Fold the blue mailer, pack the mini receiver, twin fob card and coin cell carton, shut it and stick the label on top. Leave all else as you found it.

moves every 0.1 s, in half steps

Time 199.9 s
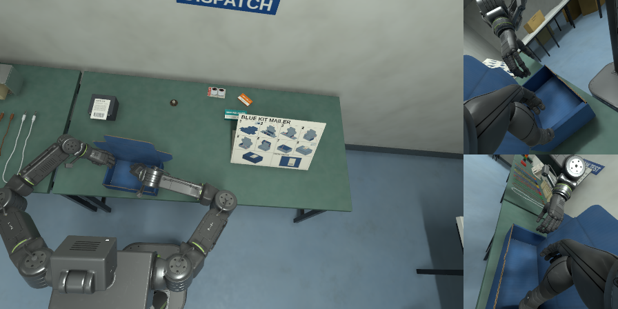C568 R436821342500600500421500562079t513494605i518585605m503585605r489585602l477584588e526785306 L394828357501600499401501512034t512484604i518437606m504437605r490438602l477435592e332780301

R563458518522516511500 L441486450
R587440524532524517500e584480444 L416480430
R595434525537526519500 L406476423
R599434527537526519500 L404476421
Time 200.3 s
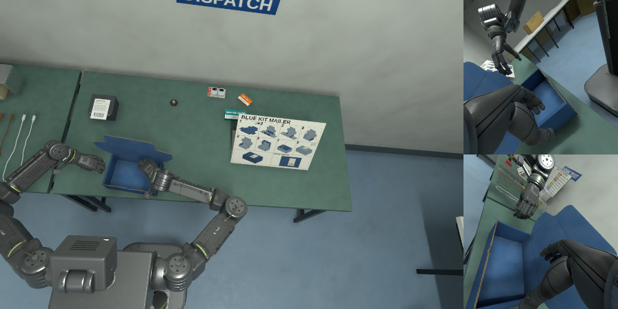C568 R447813346493599515429485569079t513494605i518585605m503585605r489585602l477584588e537782299 L383825348501600499401501512034t512484604i518437606m504437605r490438602l477435592e322777291

R599434531537526519500 L402478423
R599436531537526519500 L402478423
R599436531537526519500 L402478423
R599436529537526519500 L404478421
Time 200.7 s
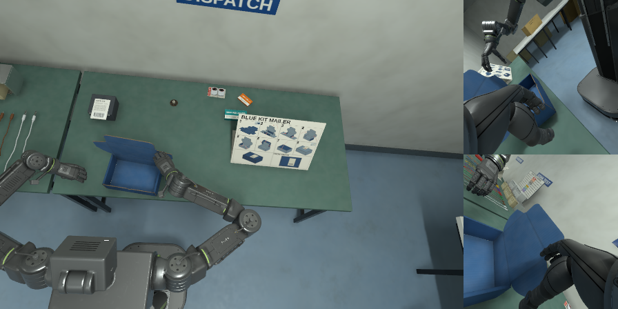C568 R462803352486592536442463573079t513494605i518585605m503585605r489585602l477584588e549779286 L367822336501600499401501512034t512484604i518437606m504437605r490438602l477435592e312771275

R597434529537528519500 L408478425
R597436529539528519500 L434484446
R597436531539528519500 L463490469
R599436531539526519500
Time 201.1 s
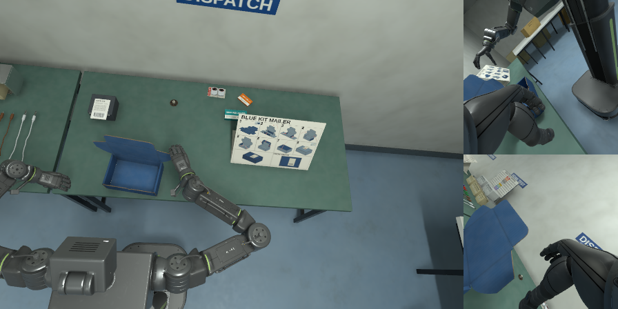C568 R476793357484583554456445571079t513494605i518585605m503585605r489585602l477584588e557777274 L356819327501600499401501512034t512484604i518437606m504437605r490438602l477435592e308764264

R597438533537526519500
R597436531537526519500e521484449
R595436531537528519500e515488460
R595436531539528519500
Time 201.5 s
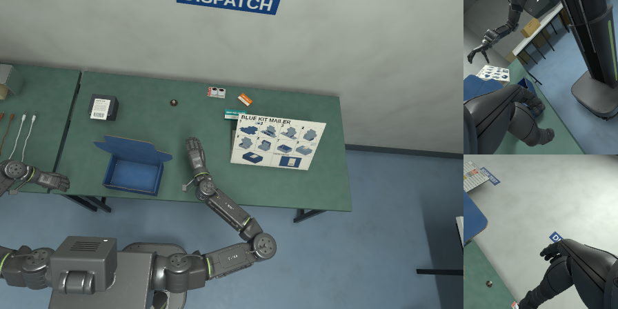C568 R492783363485569571473428564079t513494605i518585605m503585605r489585602l477584588e561774265 L355819326501600499401501512034t512484604i518437606m504437605r490438602l477435592e308764264

R595438531539528519500
R595438531539528519500 L500500498
R591442532536526517500
R567456522526520513500
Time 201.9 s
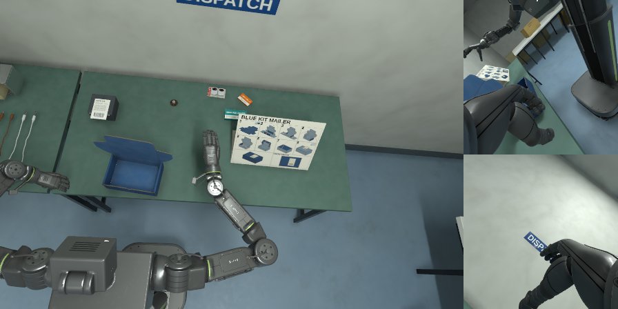C568 R509771370491549587492413548079t513494605i518585605m503585605r489585602l477584588e561775261 L355819326501600499401501512034t512484604i518437606m504437605r490438602l477435592e308764264

hold
hold
hold
hold
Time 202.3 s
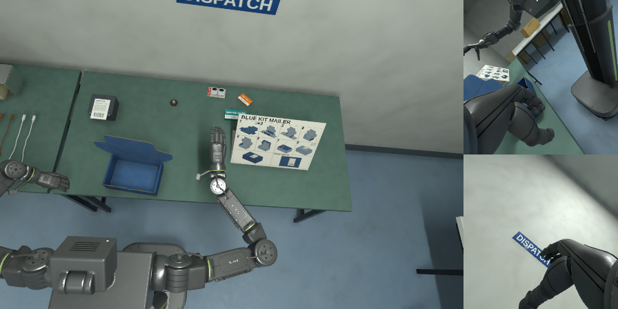C568 R513767372494543590497410543079t513494605i518585605m503585605r489585602l477584588e561776261 L355819326501600499401501512034t512484604i518437606m504437605r490438602l477435592e308764264

hold
B503500501
B510502505
B521504510
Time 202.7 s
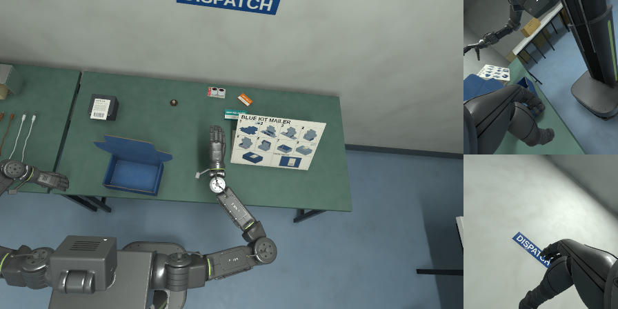C568 R512767374493542590497409542079t513494605i518585605m503585605r489585602l477584588e561776264 L354818327501600499401501511034t512484604i518437606m504437605r490438602l477435592e307764265

B533506515
B542508520
B549510523
B552511525
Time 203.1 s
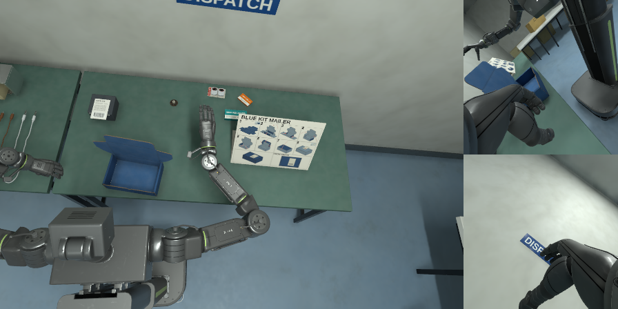C568 R499768399488543590495410542079t513494605i518585605m503585605r489585602l477584588e555777288 L344819342501600499400501505034t512484604i518437606m504437605r490438602l477435592e303764275

B553511525
B552511525
B548510523
B541508520
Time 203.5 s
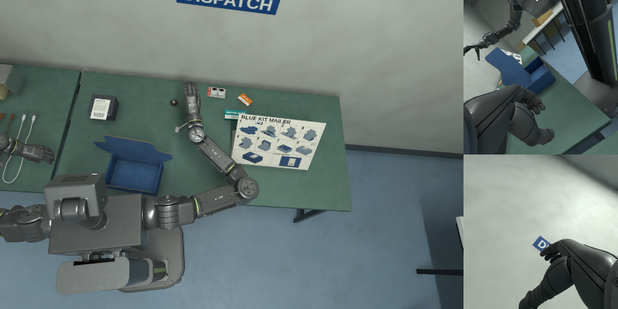C568 R482768425482543588491410542079t513494605i518585605m503585605r489585602l477584588e546776319 L332819357501600499400501498034t512484604i518437606m504437605r490438602l477435592e295763287

B532506515
B522504510
B510502505
hold
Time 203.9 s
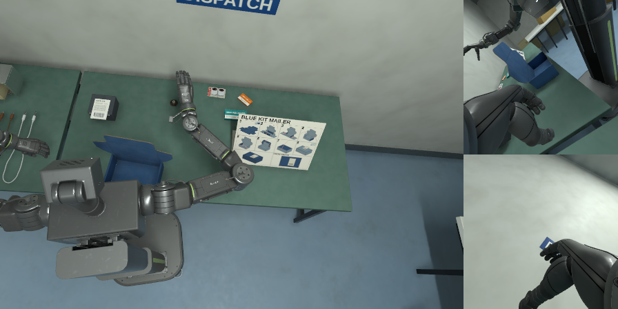C568 R476768434479543588490410542079t513494605i518585605m503585605r489585602l477584588e542776332 L327819362502600499400501495034t512484604i518437606m504437605r490438602l477435592e292763292

hold
hold
hold
hold
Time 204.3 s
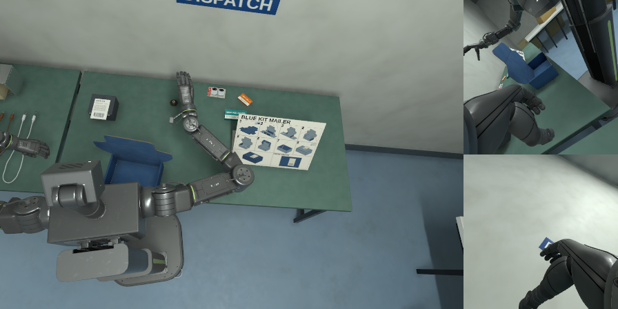C568 R476767433479543588490410541079t513494605i518585605m503585605r489585602l477584588e542776332 L328819361501600499400501495034t512484604i518437606m504437605r490438602l477435592e292764292

hold
hold
hold
R500506498e498510502 L500506498e500510502
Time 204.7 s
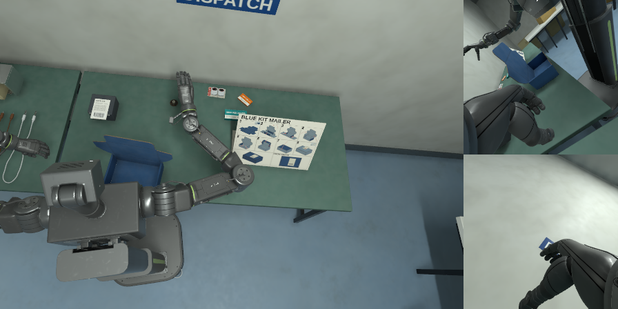C568 R476767433479543588490410541079t513494605i518585605m503585605r489585602l477584588e542776332 L328819361501600499400501495034t512484604i518437606m504437605r490438602l477435592e292763292

R500520500e498524502 L500520500e500522502
R500532500e500536502 L500532500e500534502
R500534498e500536500 L500534498e500538502
R503524496e500526500 L500522498
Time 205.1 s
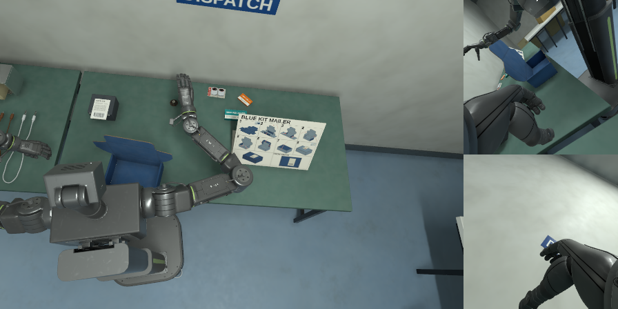C568 R476772433479543588490410542079t513494605i518585605m503585605r489585602l477584588e542781333 L327824362501600499400501495034t512484604i518437606m504437605r490438602l477435592e292768292

hold
hold
R500500498
L502500498
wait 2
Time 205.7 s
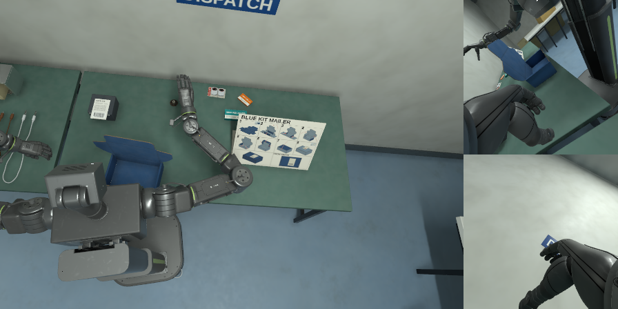C568 R476773433479543588490410542079t513494605i518585605m503585605r489585602l477584588e542782332 L328824362501600499400501495034t512484604i518437606m504437605r490438602l477435592e292770292

R526522504489506494500t500498499i500503500m500502500r500503500l499502499
R551544509478512487500
R573562514468516481500m500502500
R581570515465516479500
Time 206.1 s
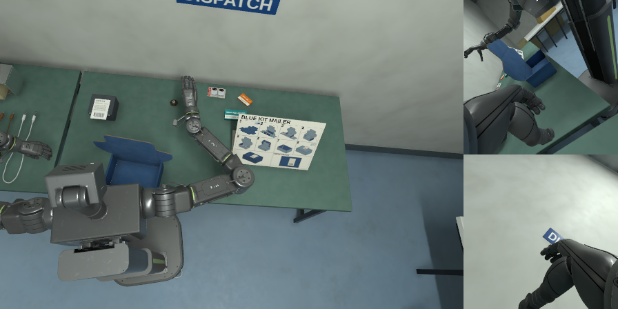C568 R482779435486552584488414550081t513492604i518588605m503587605r489588602l476586587e543779331 L328824362501600499400501495034t512484604i518437606m504437605r490438602l477435592e292770292

R583572516463518479500t500499500
R583574516461518478500
R582572518461520478500
R582572518463518479500
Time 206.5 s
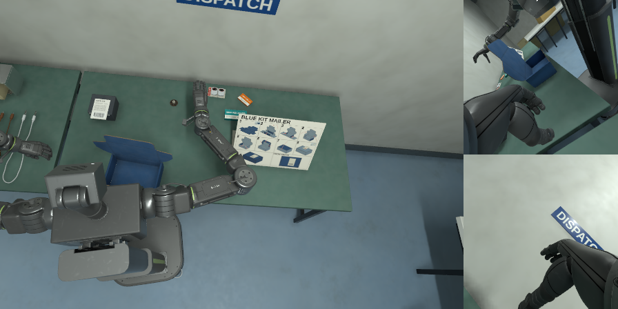C568 R496792438501569572484429568081t513491604i518588605m503587605r489588602l476586587e545774329 L328824362501600499400501495034t512484604i518437606m504437605r490438602l477435592e292770292

R582574518463518479500
R582574518463518479500
R580574517463518479500
R580574517463518479500
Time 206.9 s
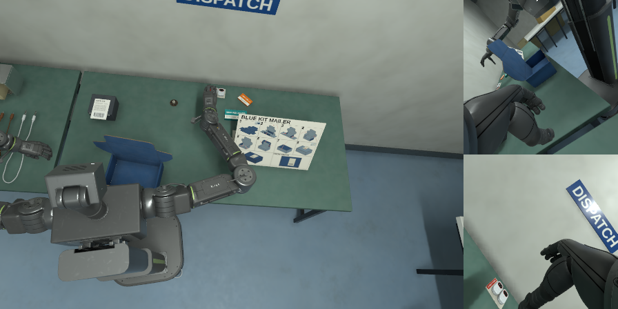C568 R510804440516582556484447583081t513491604i518588605m503587605r489588602l476586587e544775331 L328824362501600499400501495034t512484604i518437606m504437605r490438602l477435592e292770292

R578574519463518479500
R580574519463520479500
R580576519463520479500
R580576519463518479500
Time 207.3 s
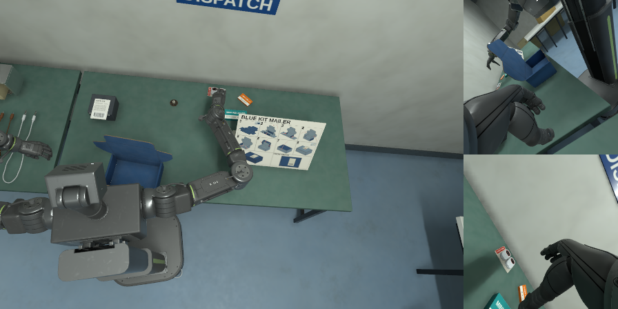C568 R524817443531588535489467594081t513491604i518588605m503587605r489588602l476586587e541779336 L328824362501600499400501495034t512484604i518437606m504437605r490438602l477435592e292770292

R580576519463518479500
R580576519463518479500
R580576519463518479500
R576578519465518479500
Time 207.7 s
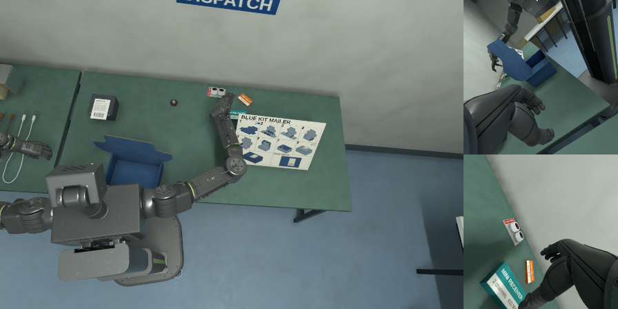C568 R537830446543589512495489599081t513491604i518588605m503587605r489588602l476586587e535784344 L328824362501600499400501495034t512484604i518437606m504437605r490438602l477435592e292770292

R555586512474514484500
R530588504e458530537
R512566500e475522521
R504538499
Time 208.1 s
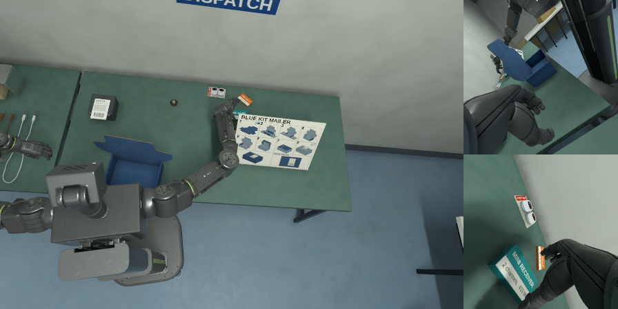C568 R544843447549587499501501600081t513491604i518588605m503587605r489588602l476586587e528788351 L328824362501600499400501495034t512484604i518437606m504437605r490438602l477435592e292770292

hold
hold
hold
hold
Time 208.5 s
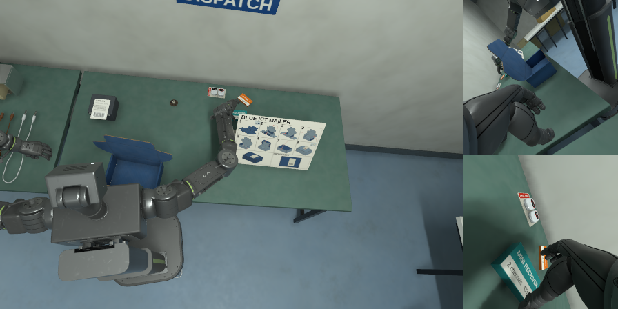C568 R545845447550587499501500600081t513491604i518588605m503587605r489588602l476586587e527789352 L328824362501600499400501495034t512484604i518437606m504437605r490438602l477435592e292770292

R500522500500498500500
R500544502t500502501i500498501m500498500r500498500l500499501
R500556502
R498552500
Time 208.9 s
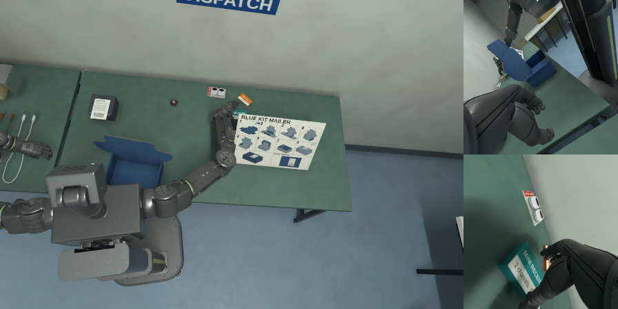C568 R544851448550587499500501600081t513492604i518586605m503586605r489587602l476585587e525791353 L328824362501600499400501495034t512484604i518437606m504437605r490438602l477435592e292770292

R498534498
hold
hold
Rt500501500i499500500m500497500r500498500
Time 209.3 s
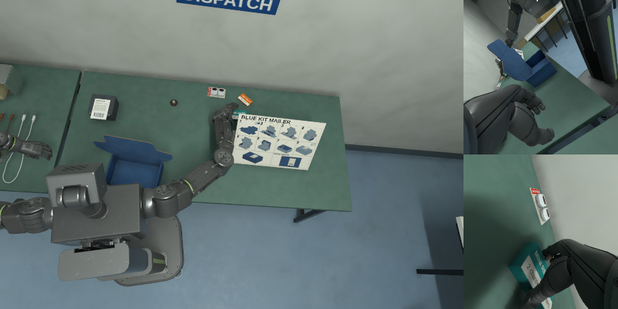C568 R544855448550587500500500600080t513493604i518585606m503586605r489586602l476585587e523793353 L328824362501600499400501495034t512484604i518437606m504437605r490438602l477435592e292770292

Rt500503500i500498500m500495500r500496500l500498501
Rr500496500
Ri500498500m500495500r500496500
Ri500497499m500495500r500496500l500498501
